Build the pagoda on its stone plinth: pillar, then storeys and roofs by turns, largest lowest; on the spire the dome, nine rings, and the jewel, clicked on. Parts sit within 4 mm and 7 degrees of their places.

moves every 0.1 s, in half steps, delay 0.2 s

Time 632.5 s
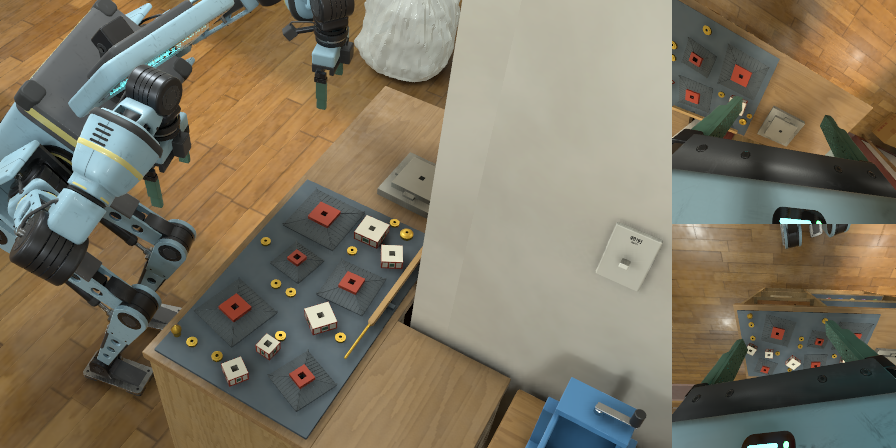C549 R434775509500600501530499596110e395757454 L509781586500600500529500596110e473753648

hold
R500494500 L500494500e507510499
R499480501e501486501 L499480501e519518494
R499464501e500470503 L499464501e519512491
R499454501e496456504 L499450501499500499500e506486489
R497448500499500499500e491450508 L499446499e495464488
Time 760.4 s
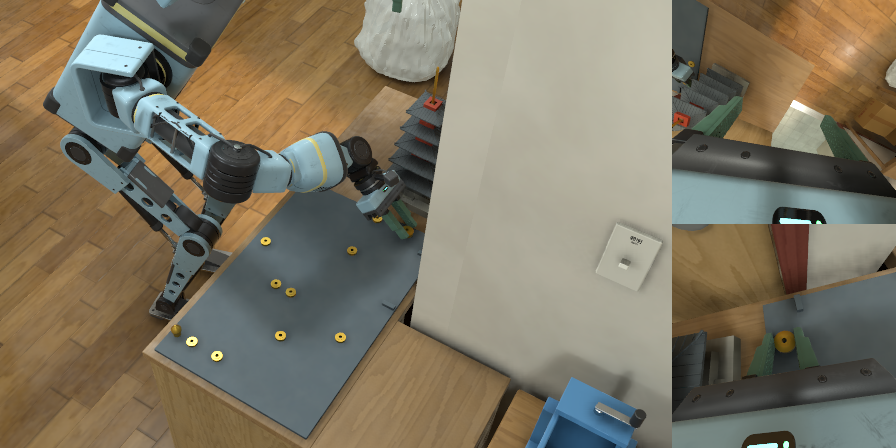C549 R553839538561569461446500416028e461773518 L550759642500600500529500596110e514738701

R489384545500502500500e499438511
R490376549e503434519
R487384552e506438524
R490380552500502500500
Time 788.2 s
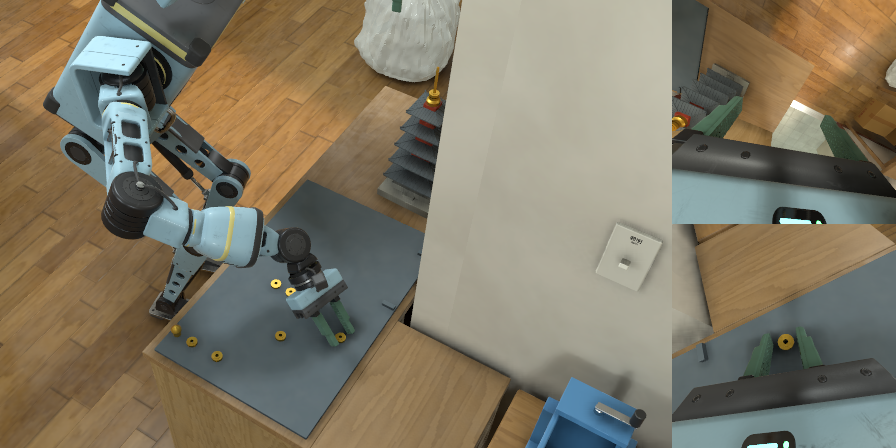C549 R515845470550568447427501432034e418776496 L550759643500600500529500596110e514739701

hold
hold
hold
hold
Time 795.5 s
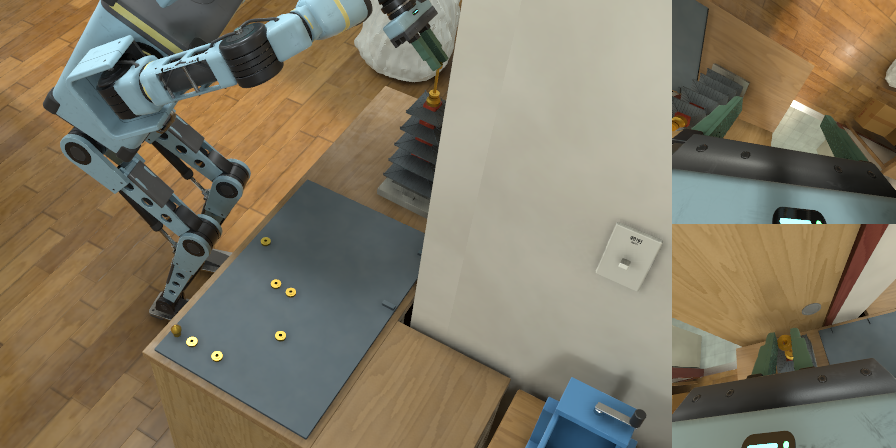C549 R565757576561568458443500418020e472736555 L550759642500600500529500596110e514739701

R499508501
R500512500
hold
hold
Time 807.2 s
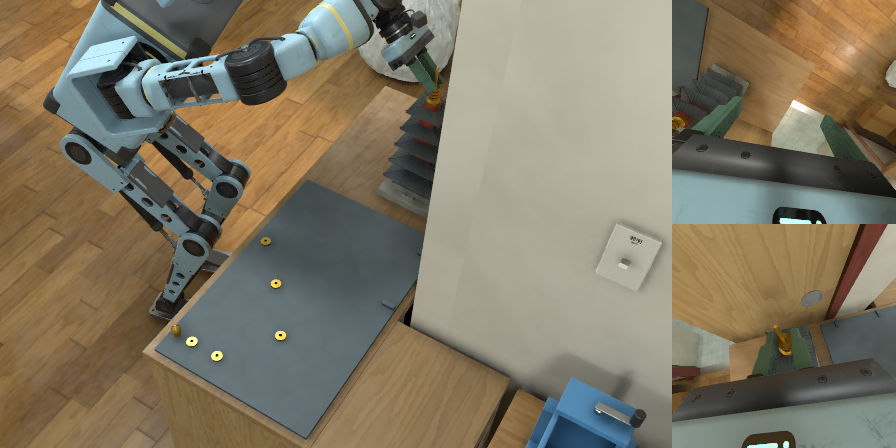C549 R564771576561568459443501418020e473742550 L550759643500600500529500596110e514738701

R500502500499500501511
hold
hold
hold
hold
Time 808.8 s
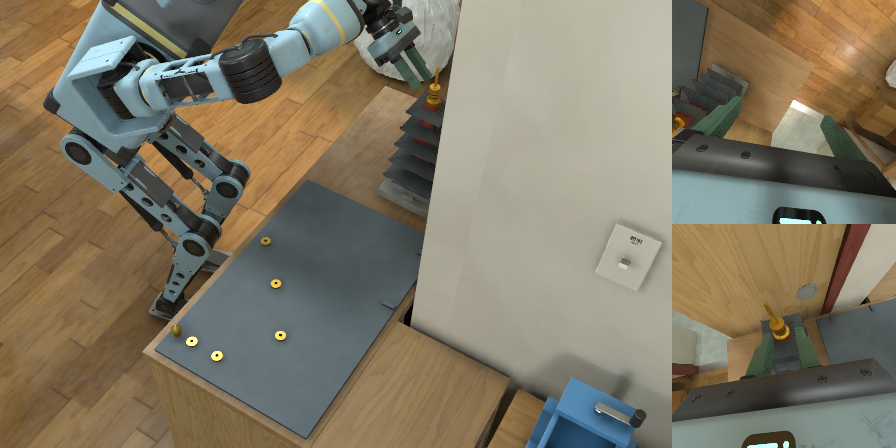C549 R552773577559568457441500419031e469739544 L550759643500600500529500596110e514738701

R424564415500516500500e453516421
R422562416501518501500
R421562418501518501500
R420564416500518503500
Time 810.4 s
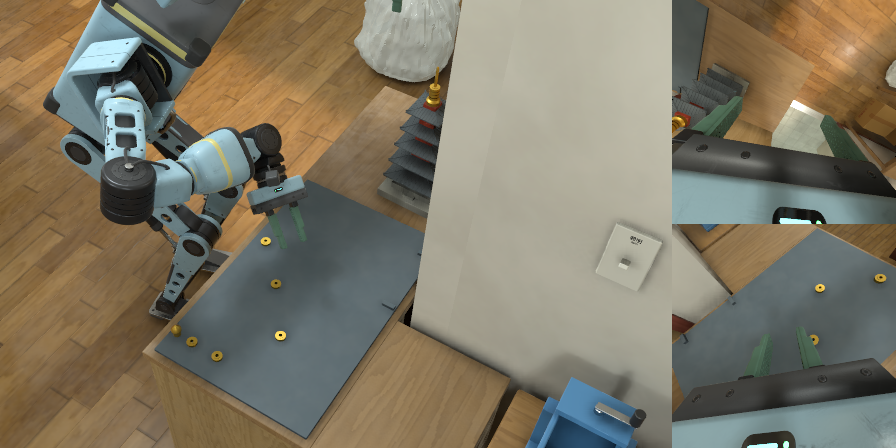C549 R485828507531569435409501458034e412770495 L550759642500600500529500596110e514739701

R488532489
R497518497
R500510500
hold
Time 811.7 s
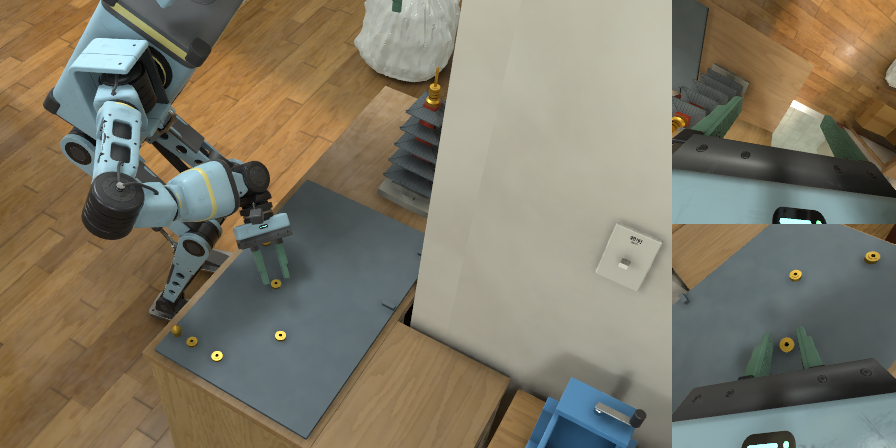C549 R481843503528569433408500461034e411776495 L550759642500600500529500596110e514739701

hold
hold
R500502500500500500478
hold
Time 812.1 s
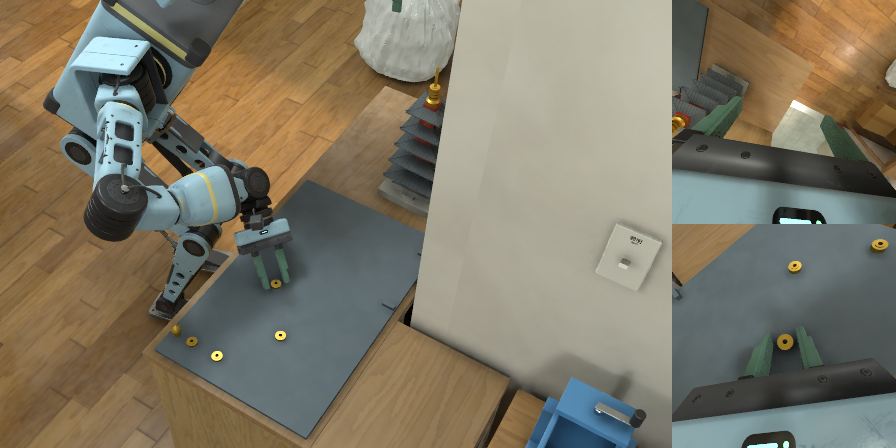C549 R481845503529569434408501461034e411777495 L550759643500600500529500596110e514739701

hold
hold
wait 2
R500484500
R503466503
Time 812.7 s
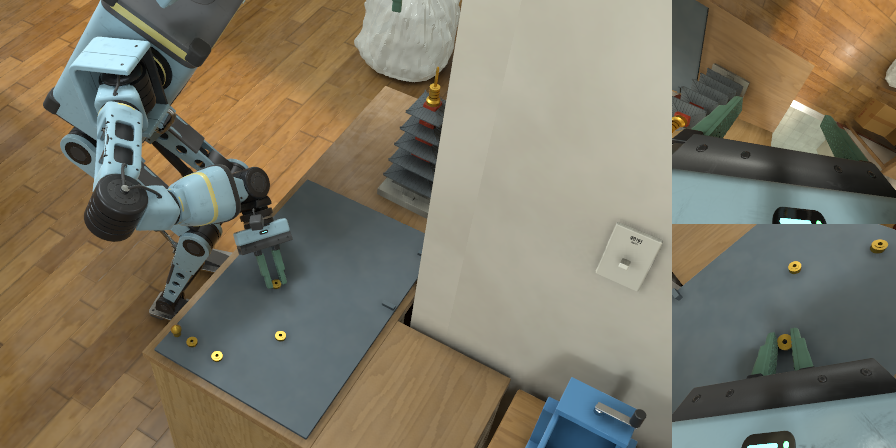C549 R481845503529569434408501461020e411777495 L550759643500600500529500596110e514739701

R519442518500496500500
R538426536500492500500e534468505
R558420556500490500500
R570422569500486500500
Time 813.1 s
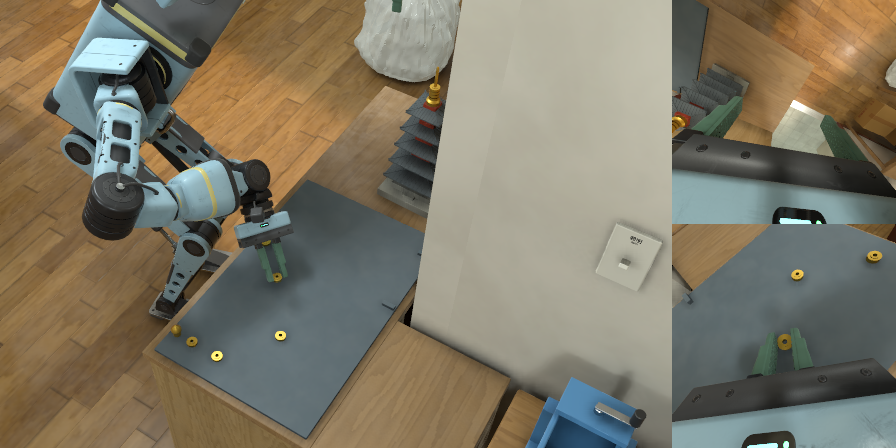C549 R483836505530569434409501459020e413773495 L550759642500600500529500596110e514738701

R575422572500484500500
R575422572500484500500e582454531
R574422573500484500500e580450538
R577422574500484500500e576452542
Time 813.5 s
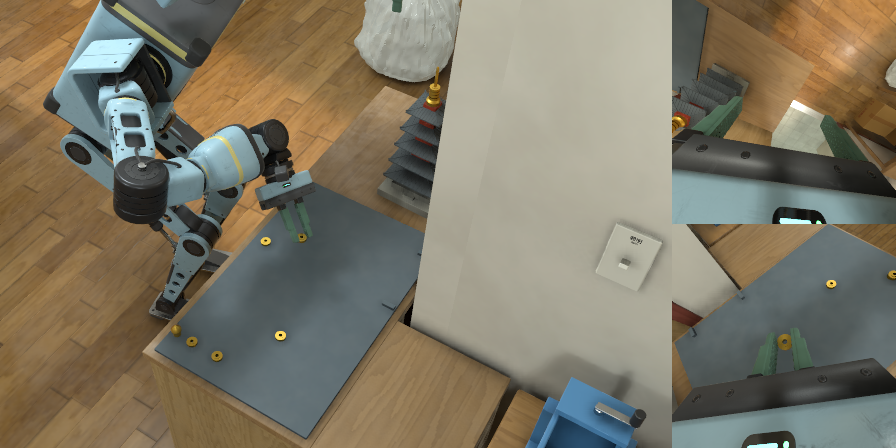C549 R500817522538569438414500448020e430764500 L550759642500600501529500596110e514738701

R575422572500484500500e568452546
R575422572500484500500e564454550
R574422573500484500500e559454554
R575422575500484500500
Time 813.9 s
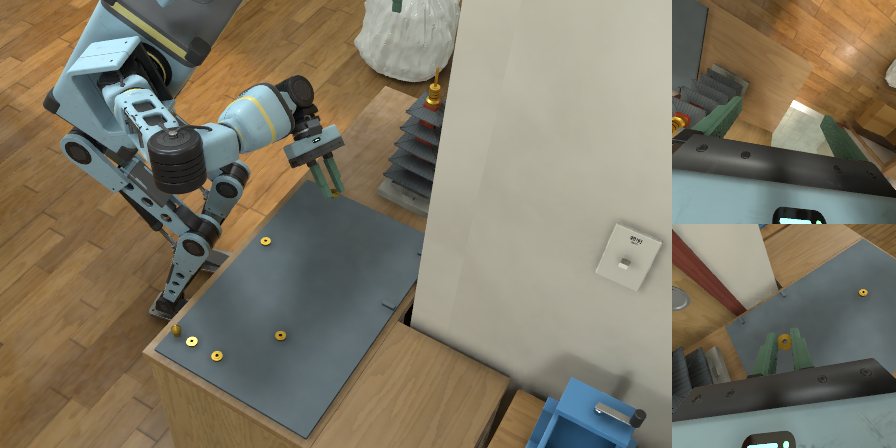C549 R515802535543569442420500440020e445753510 L550759642500600501529500596110e514739701

R577422574501484499500
R577424574501484499500
R574422573499484499500
R574422573499484499500
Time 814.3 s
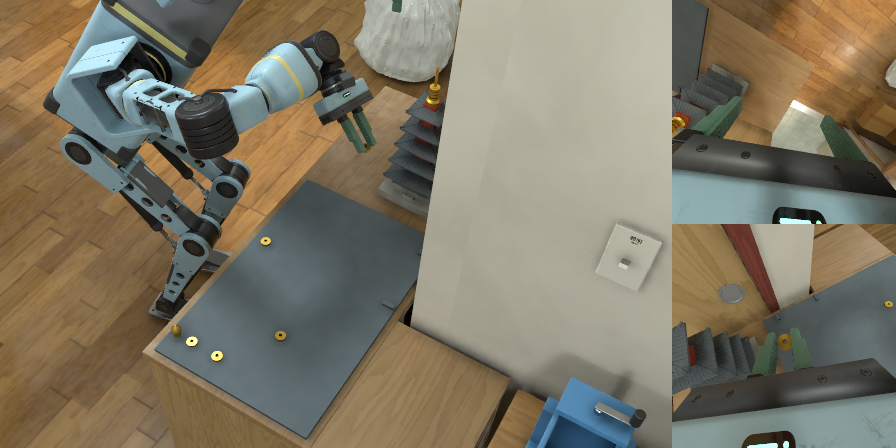C549 R532784551550569448428500431020e457745523 L550759643500600500529500596110e514738701

R575422575500484497500e540466577
R574424573500484497500
R564432566499486499500
R555444555500488500500
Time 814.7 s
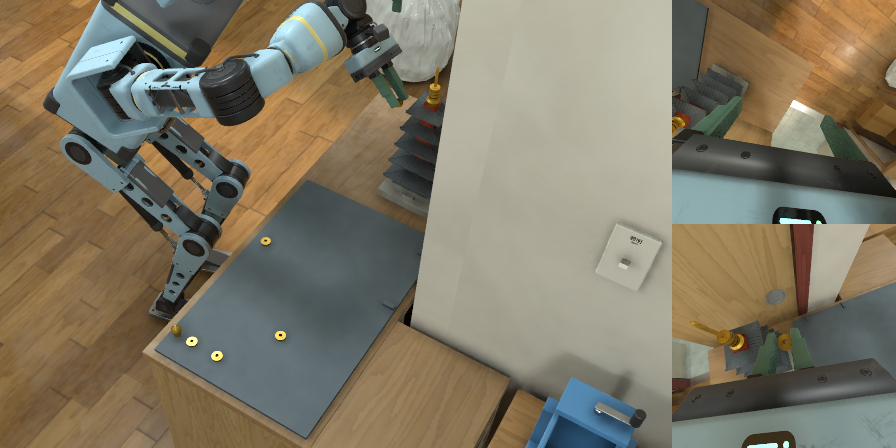C549 R548767568556568454436500423020e466738540 L550759642500600501529500596110e514738701

R539460538499490499500
R523476522500494497500
R511488509
R507494505
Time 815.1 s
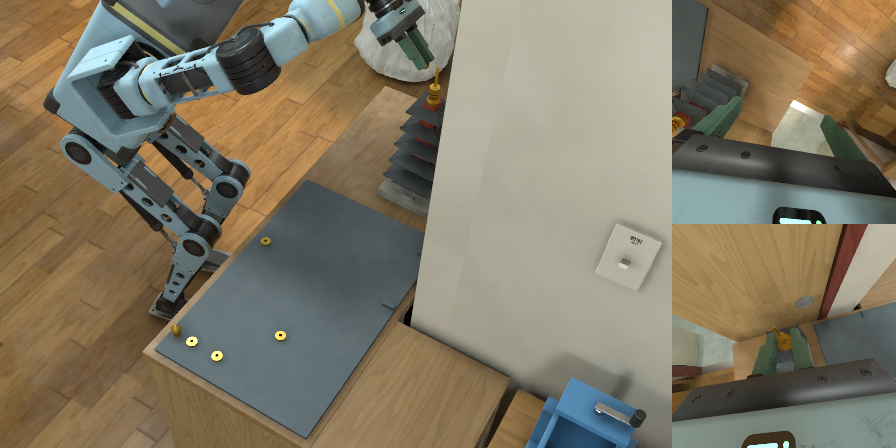C549 R559756578560568458443500418020e471736552 L550759643500600500529500596110e514738701

hold
R501500501
R500500500
hold
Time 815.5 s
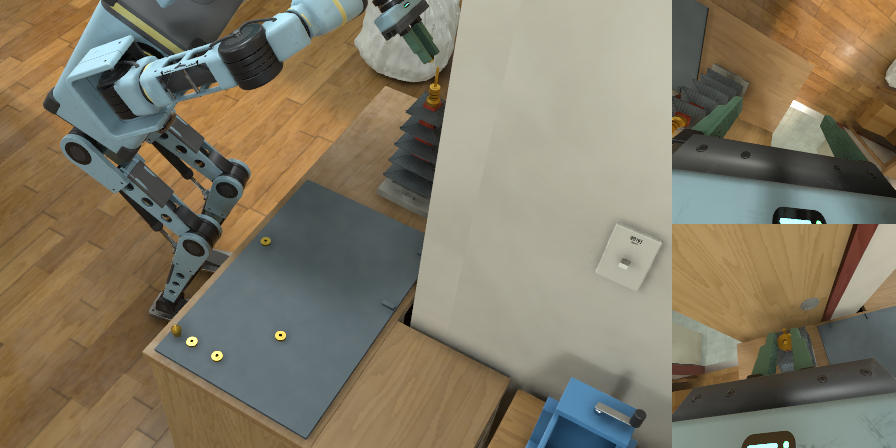C549 R560755580561568459443501418020e471735553 L550759642500600500529500596110e514738701

hold
R513502491
R524504481
R524508484
R515510489
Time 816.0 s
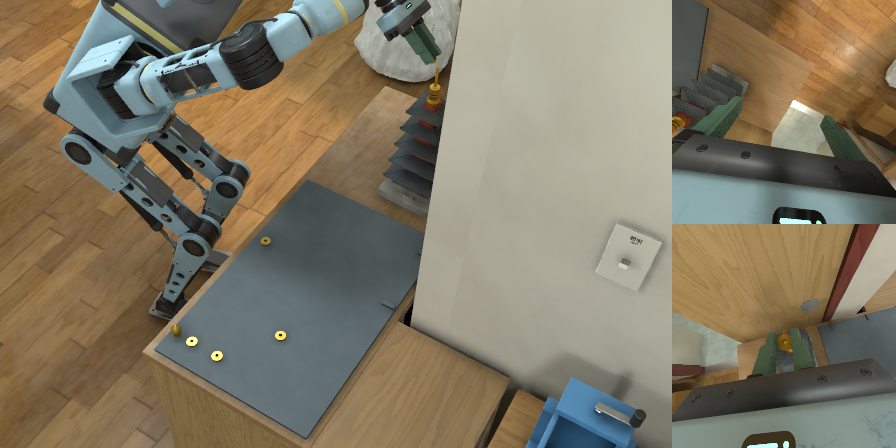C549 R563755577561568459443501418020e472736554 L550759642500600500529500596110e514738701

R507514496
R501514499
R500508500
hold
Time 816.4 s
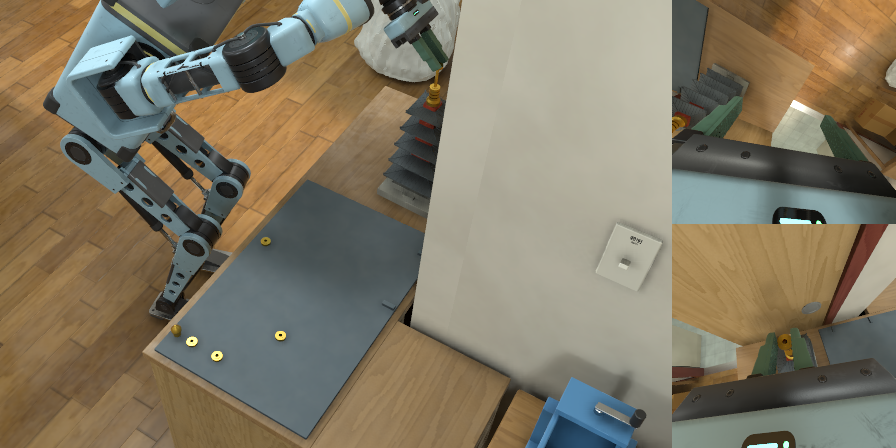C549 R565758576561568459443501418020e473738554 L550759642500600500529500596110e514738701

R500500500
hold
R500502500
R500514500
R500528500
R499542499
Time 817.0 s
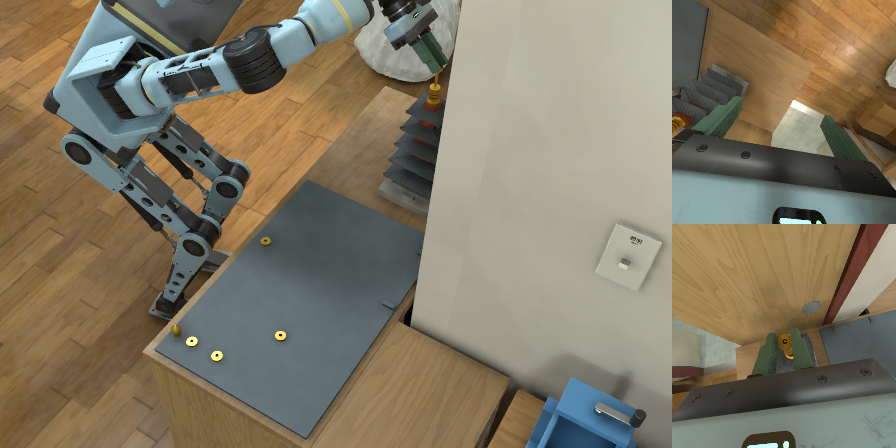C549 R565760576561568459443501418020e473739553 L550759643500600500529500596110e514738701

R500548497
R500538497
R500522500
R500510500
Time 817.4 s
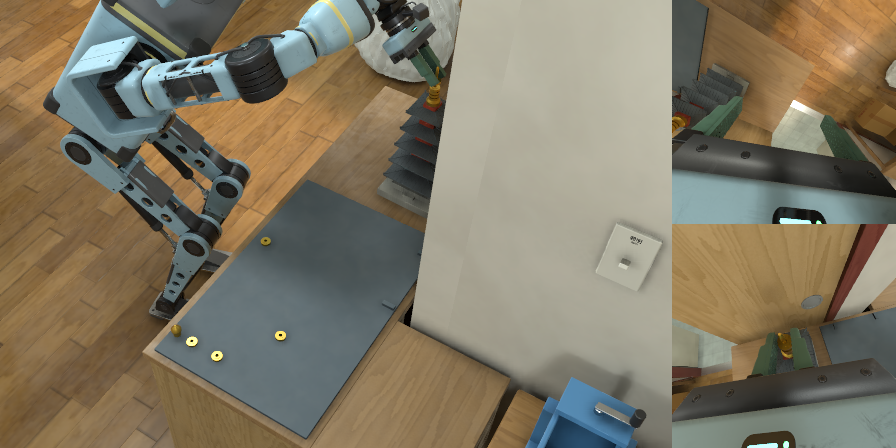C549 R565768576561568459443501418020e474742550 L550759642500600500529500596110e514738701

hold
R500502500
hold
R500502500500500503511
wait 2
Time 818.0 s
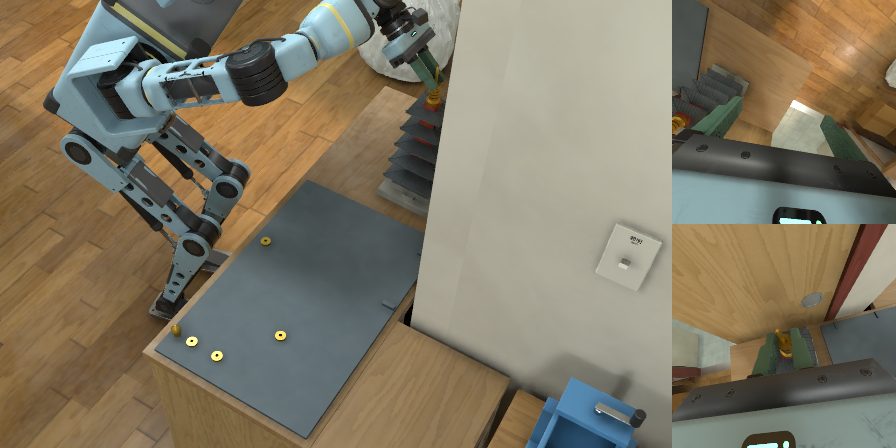C549 R565769576560568458443500418024e474743550 L550759642500600500529500596110e514738701

hold
hold
hold
R485496511
R471492518
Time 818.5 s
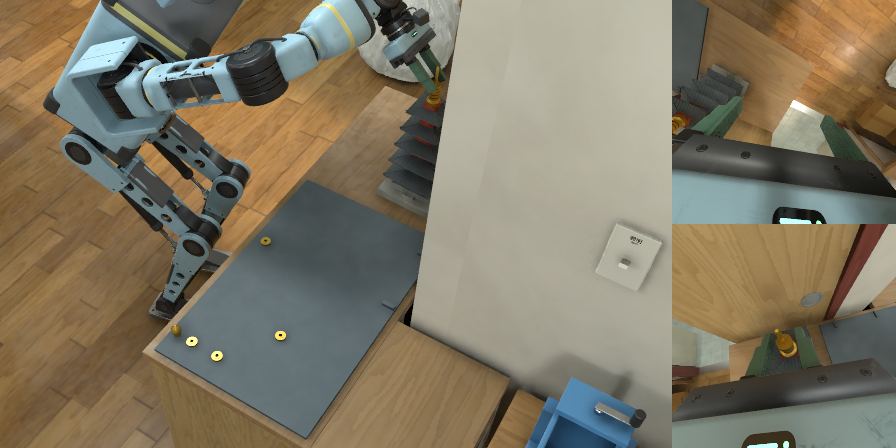C549 R565770576560568459443500418031e474743550 L550759642500600500529500596110e514738701

R458494513
R449504497500504500500e478486469
R444524459500508500500
R442542423500512500500
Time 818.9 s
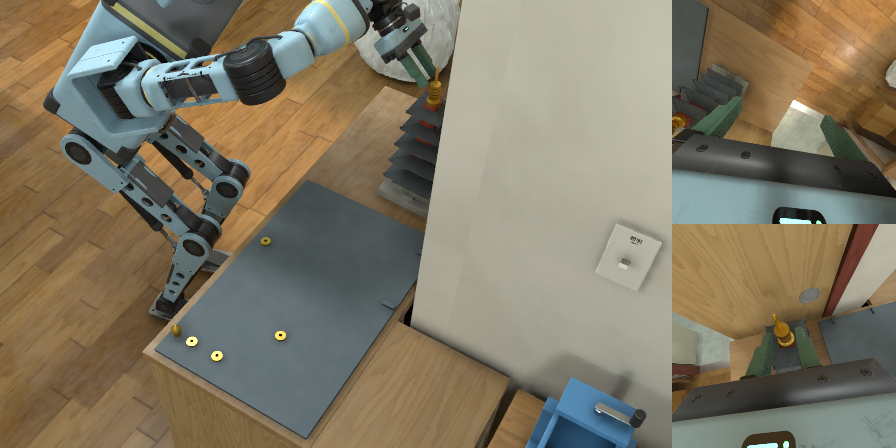C549 R558769578560568458443500418031e471740546 L550759643500600500529500596110e514739701

R439554402500514500500
R436558396500516500500
R433558396501516501500e442524418
R433556396501516501500e436524423
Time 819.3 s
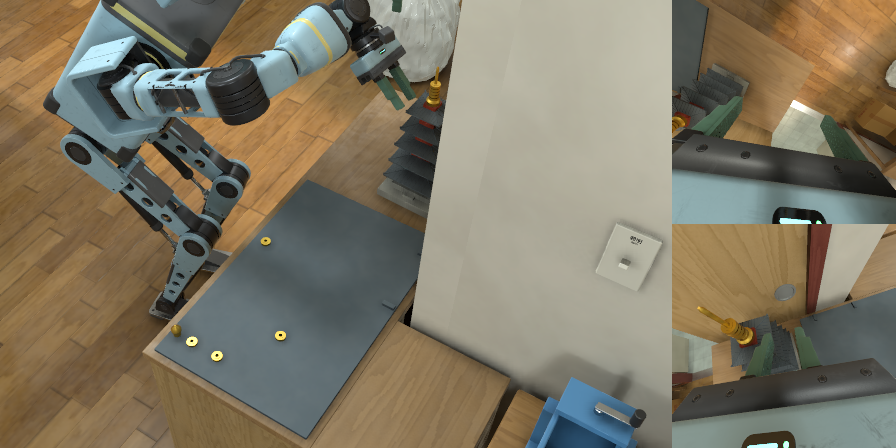C549 R543780559556568452435500424031e462745528 L550759642500600500529500596110e514739701

R433556396501516501500e433528428
R433558396499516501500
R432558397499516501500
R432558397500516500500
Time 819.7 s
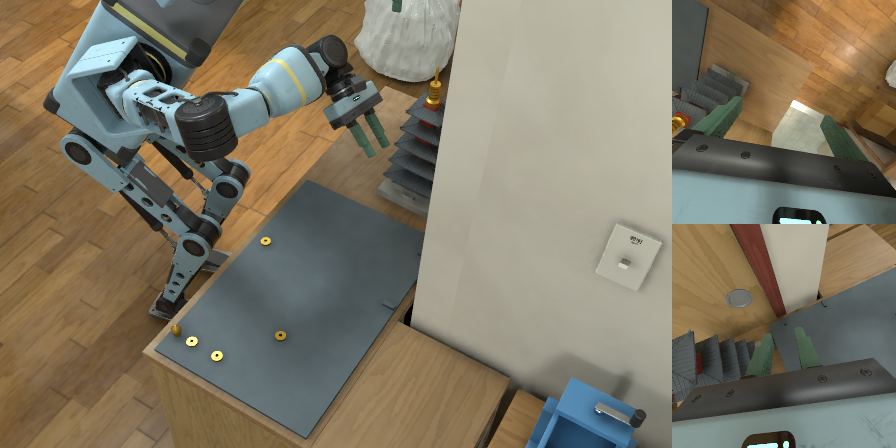C549 R528793536549569447426501432031e447751512 L550759642500600500529500596110e514739701

R433558396500516500500e418536450
R433558396500516500500
R433556399500514500500
R433558399500514500500
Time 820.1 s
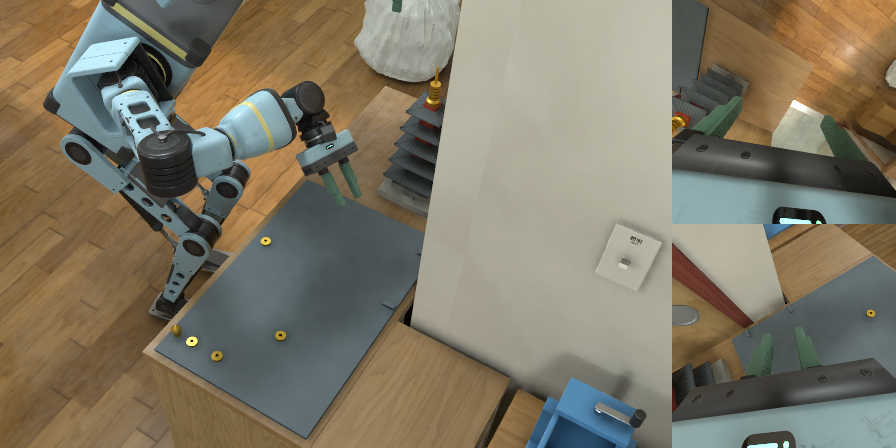C549 R515804517544569442420501441031e429760501 L550759642500600500529500596110e514738701

R433556396499516501500
R432556397499516501503e417534486
R433556399500516500500e421530490
R435556400500516500500e427530496
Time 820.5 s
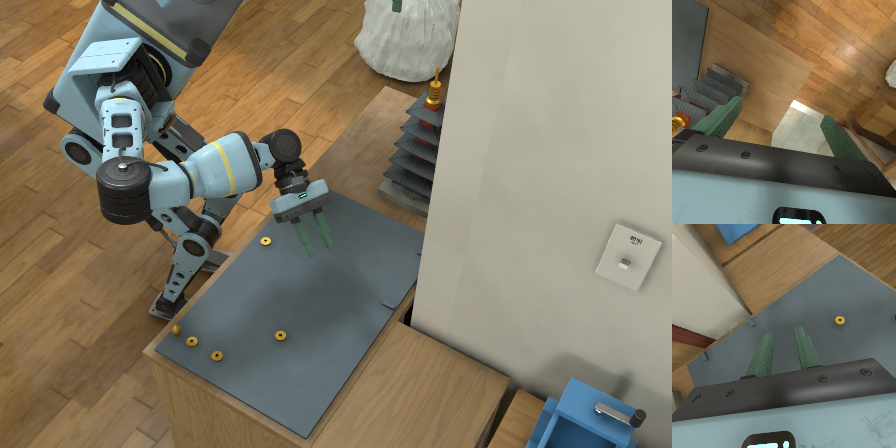C549 R500817494537569437413501450031e410769495 L550759642500600500529500596110e514739701

R443560412500514500500e443526500
R454558431500510500500
R473548457500506500500
R488534481
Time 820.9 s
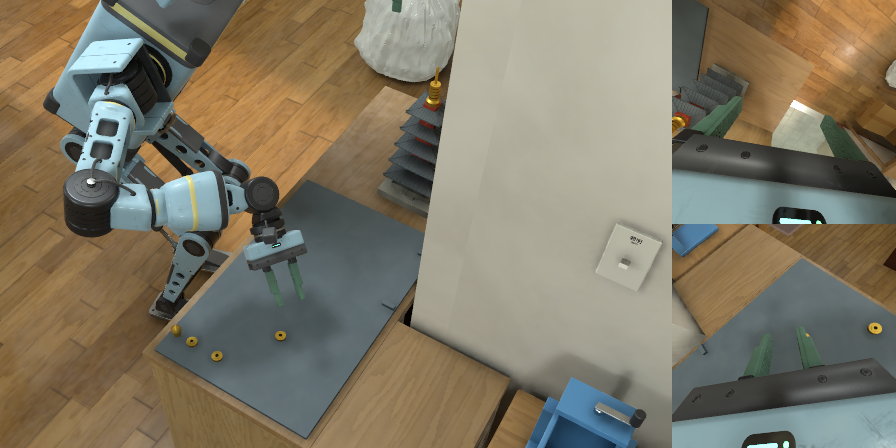C549 R487829475530569434409501460034e397775495 L550759642500600500529500596110e514738701

R497520494
R500510500
hold
hold
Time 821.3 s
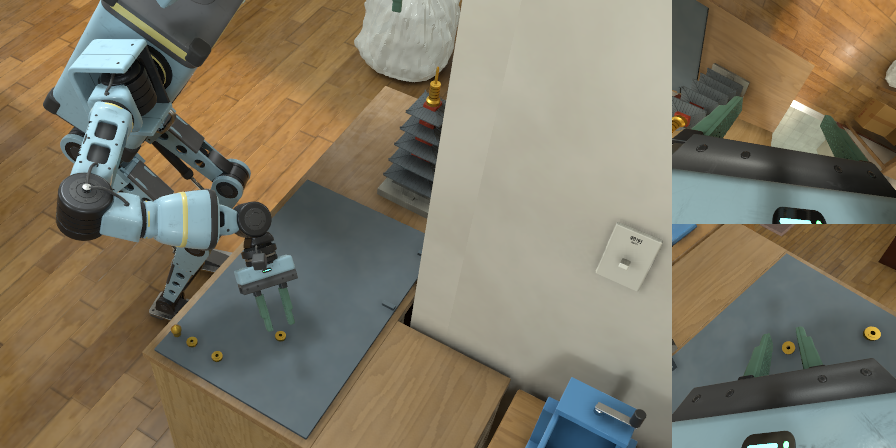C549 R485836470529569434408501461034e397776495 L550759642500600500529500596110e514738701

hold
R501518501
R501534501
R500540500
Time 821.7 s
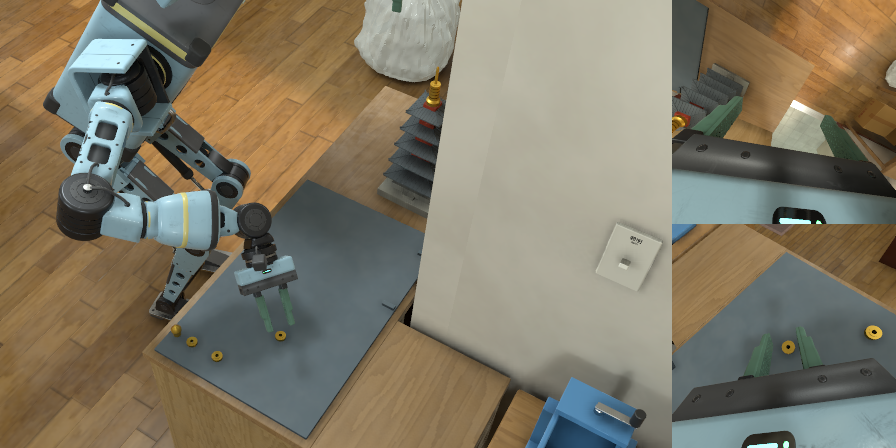C549 R485839471529569434408501461034e398776495 L550759643500600500529500596110e514738701

R500536500
R500524500
R500514500
hold
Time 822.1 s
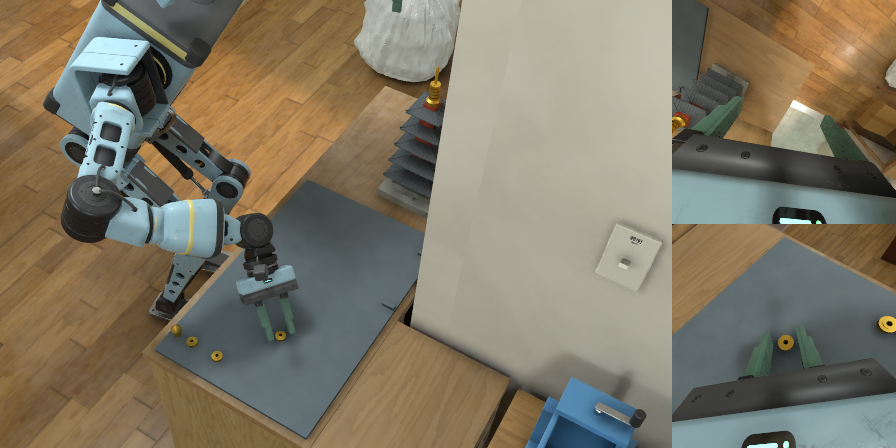C549 R485845471529569434408501461034e400778495 L550759642500600500529500596110e514739701

hold
R500504500500500500478
hold
hold
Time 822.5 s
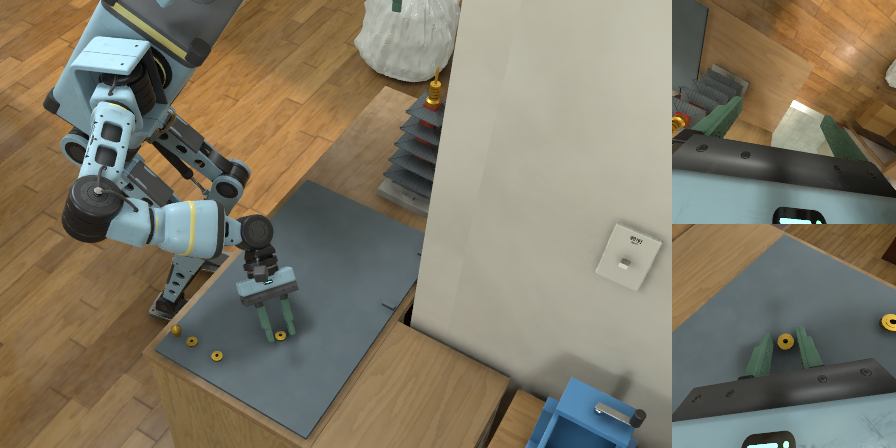C549 R485845470529568433408501462021e400778495 L550759643500600500529500596110e514738701

hold
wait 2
R499488501
R503468506501498501500
R519442524500496500500
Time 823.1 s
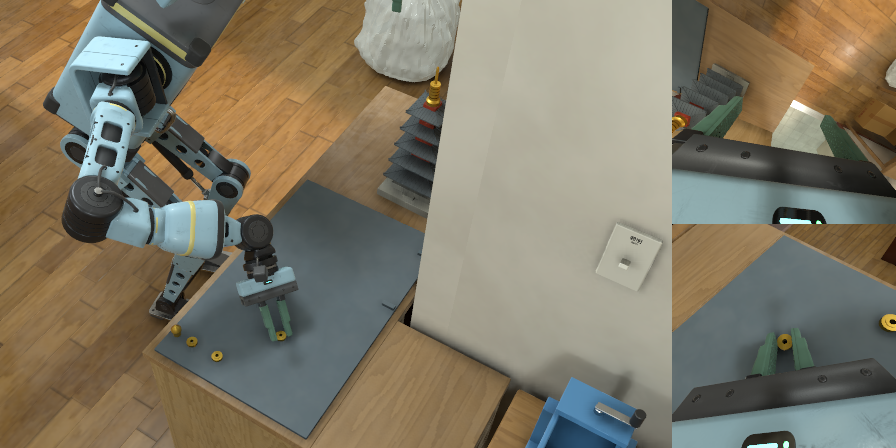C549 R485843471529569433408501461021e400778495 L550759642500600500529500596110e514739701

R533430549500494500500e517480498
R548426572500490500500e538472498
R560428585500488500500e558470502
R566428591501486501500e570466507
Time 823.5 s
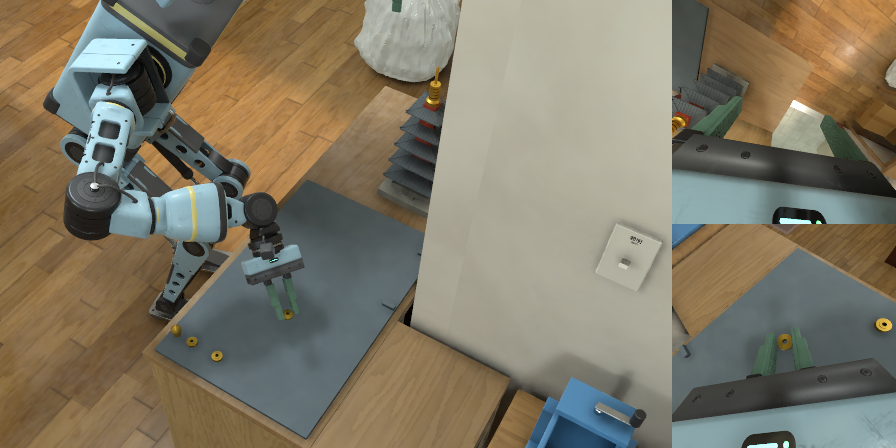C549 R491830480532569435410501457021e403774495 L550759642500600500529500596110e514738701

R564430593501486501500e574460511
R564430593500486500500
R564428593500486500500
R564430593500486500500
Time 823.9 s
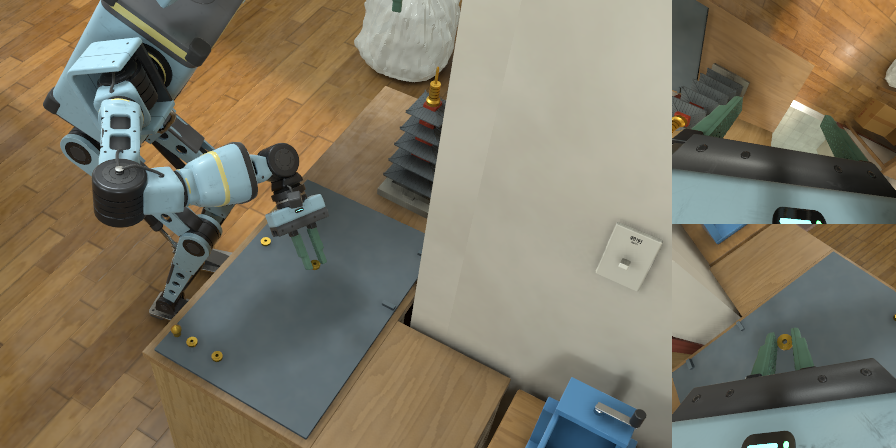C549 R507813503539569439416501446021e419766497 L550759642500600501529500596110e514738701

R564430593500486500500e579456534
R566430594500486500500e577450541
R564430593500486500500e574452547
R564430593500486500500e571454552
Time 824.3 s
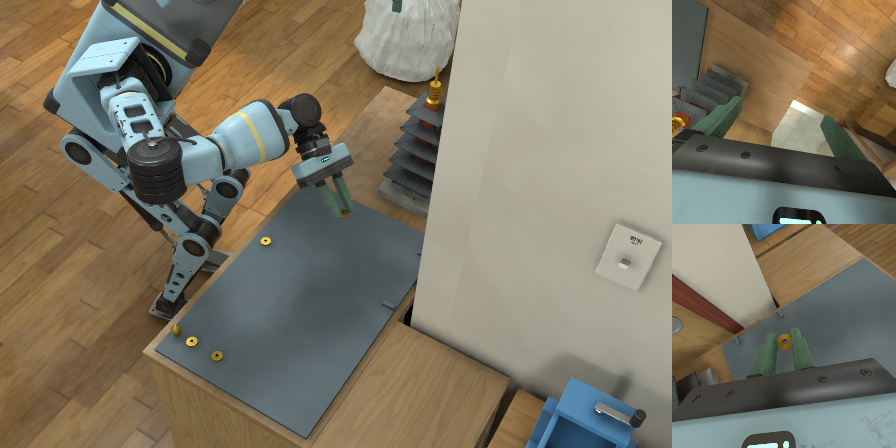C549 R519799520545569443421500439021e436756504 L550759642500600501529500596110e514739701

R566428594501486499500e568456558
R566430594501486499500e566458565
R564430593499484499500
R563430594499484499500
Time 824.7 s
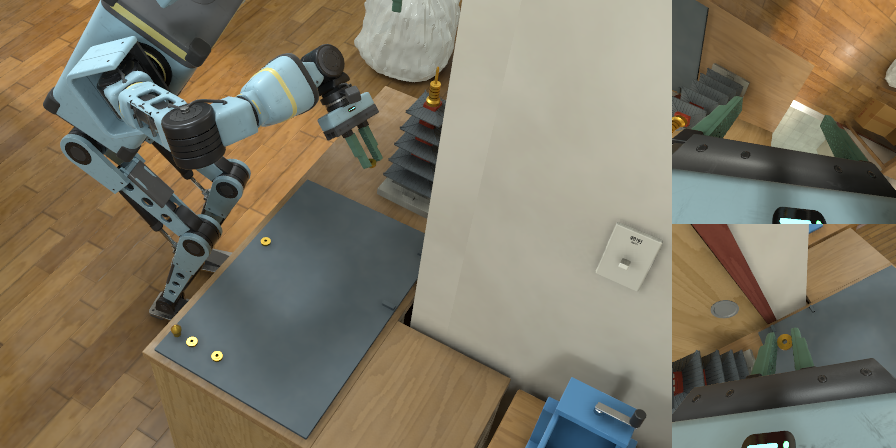C549 R535782543551569448429500430021e451746517 L550759642500600500529500596110e514738701

R564432596499486499500
R566430594500486500500
R564432593501486499500
R558438585500486497500
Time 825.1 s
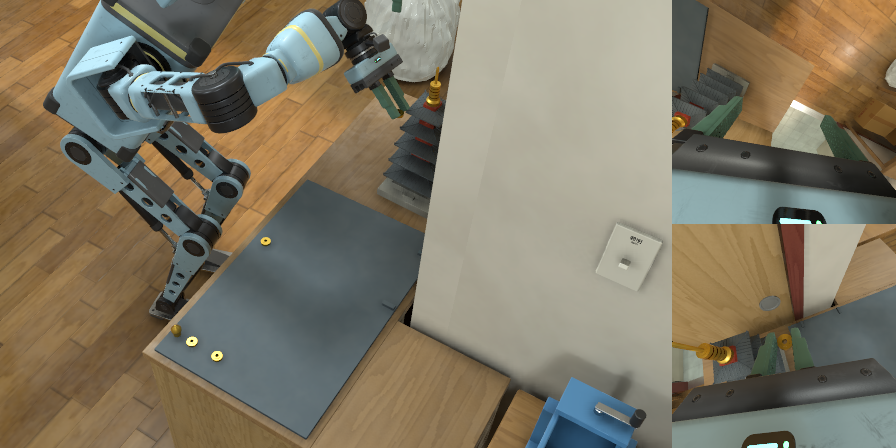C549 R548768561556569453436500423021e463740534 L550759642500600501529500596110e514738701

R547448573499488499500e527476578
R533462551500492500500
R520476531
R511488515501496499500
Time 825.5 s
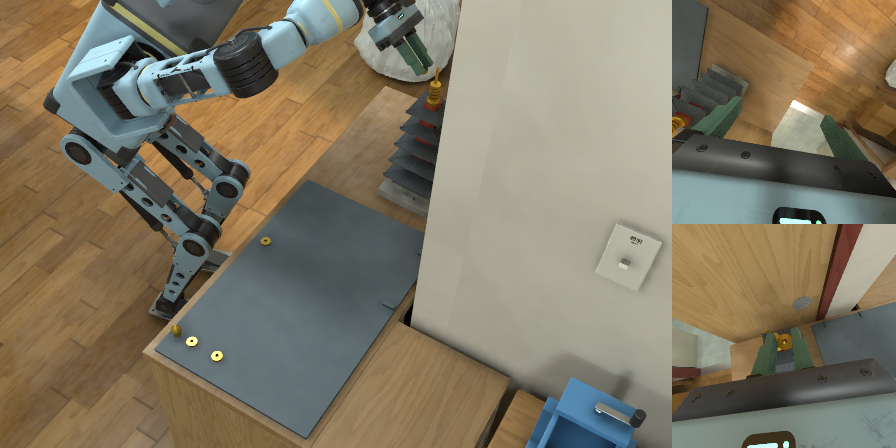C549 R558756577560568458442500418021e470735551 L550759643500600500529500596110e514739701

R507494507
R504498502
R501500501
hold
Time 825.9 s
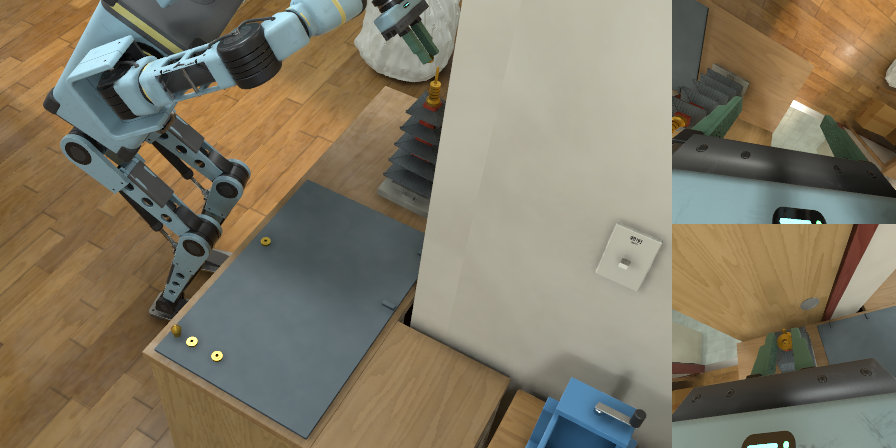C549 R560755579561568459444501417021e471735553 L550759642500600500529500596110e514738701

R500500500
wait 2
R513502491
R525504483
R524508484
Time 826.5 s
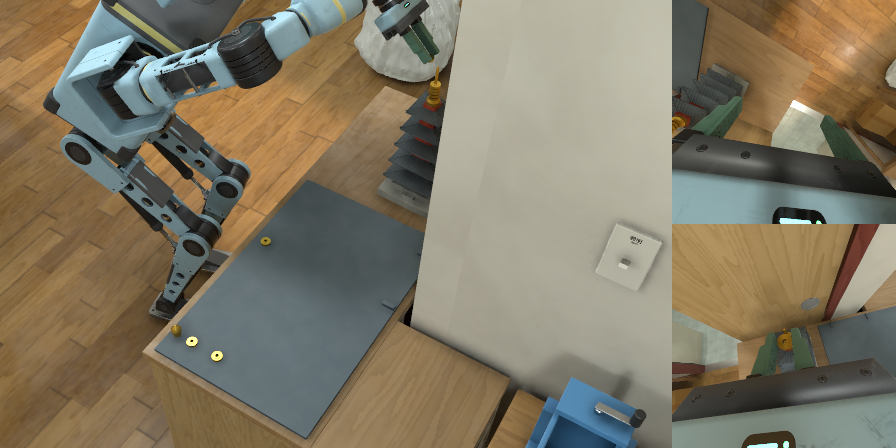C549 R561755579561568459444501417021e471735554 L550759643500600500529500596110e514738701

R513512491
R504512496
R501512499
R501508499
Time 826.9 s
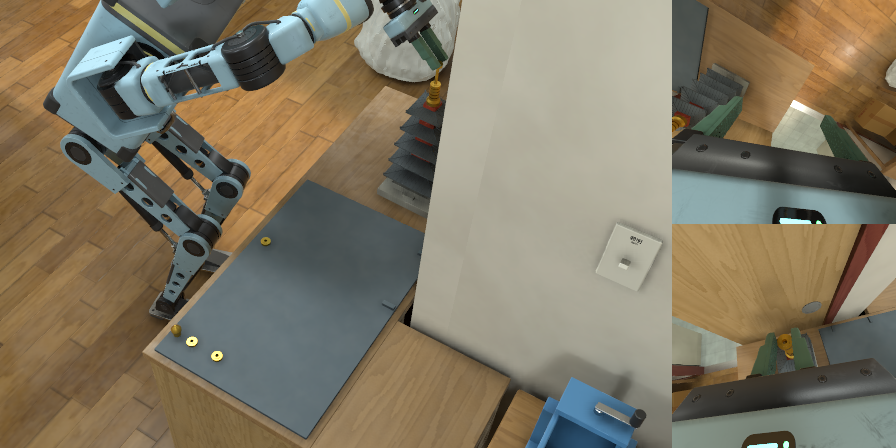C549 R565757576561568459444501417021e472737554 L550759642500600500529500596110e514738701

hold
hold
hold
R500512500
R500524500
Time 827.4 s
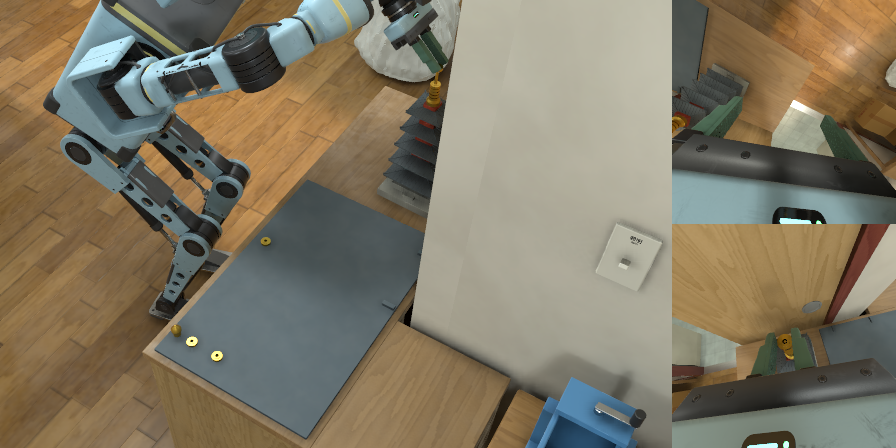C549 R565758576561568459444501417021e472738553 L550759642500600500529500596110e514738701

R499536499
R499538499
R499530499
R500518500
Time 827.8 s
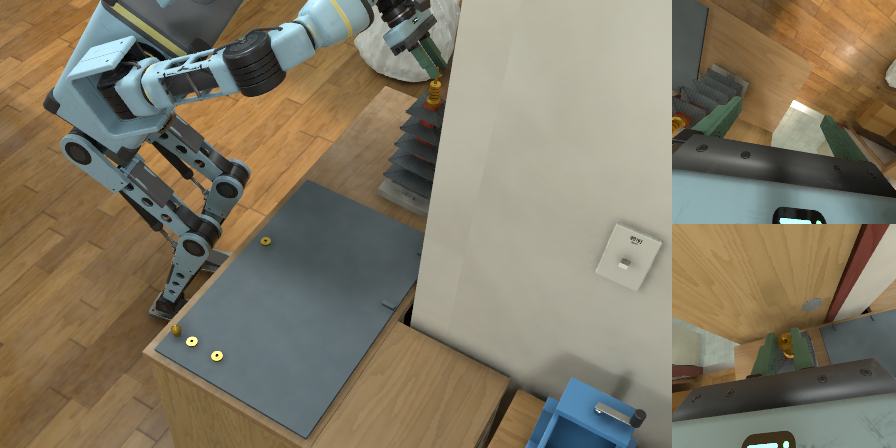C549 R565764576561568459444501417021e473740551 L550759642500600500529500596110e514739701

R500508500
hold
hold
R500502500499500501510
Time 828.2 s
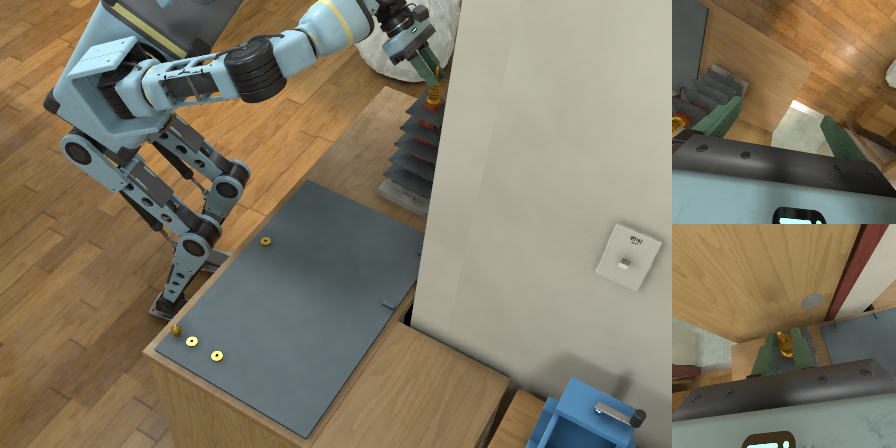C549 R564767576561568459444501417021e473741550 L550759643500600500529500596110e514738701

hold
hold
hold
hold
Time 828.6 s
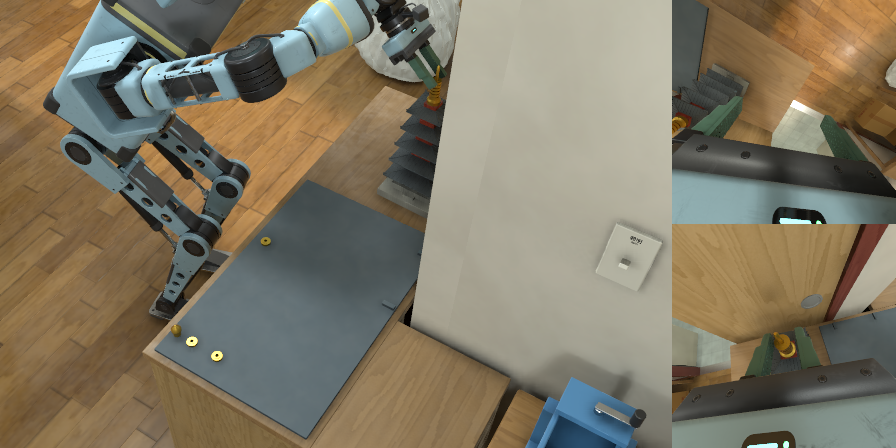C549 R564768576560568459444500417031e473741551 L550759642500600500529500596110e514739701

hold
R488496508
R475492517
R458494519500498500500
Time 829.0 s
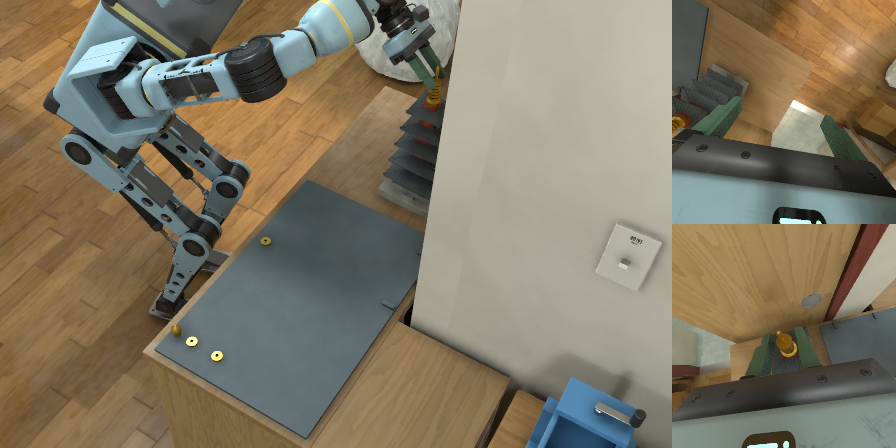C549 R564767577560568459444500417031e473741550 L550759642500600500529500596110e514738701

R444504513500494500500
R434528489500486500500
R428548465500478500500
R423562450501472501500e435524389
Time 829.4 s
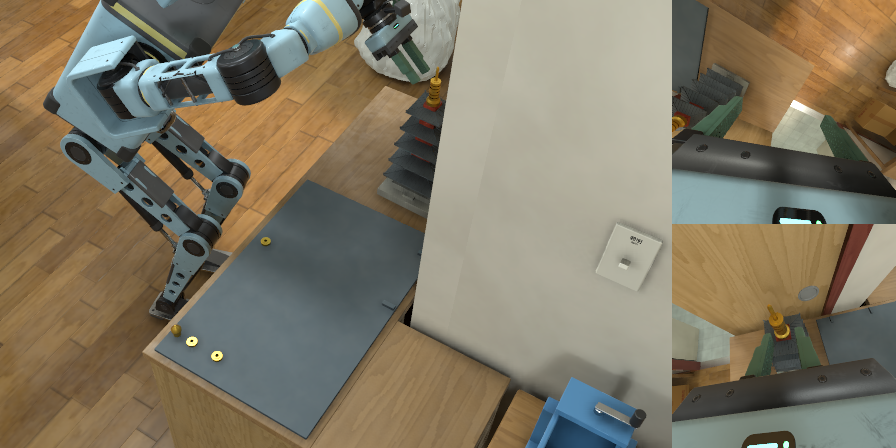C549 R552769579563568462448500414031e468740542 L550759643500600500529500596110e514738701

R418568447501470501500
R415568447501470501500
R415570447501470501500
R415568447501470501500
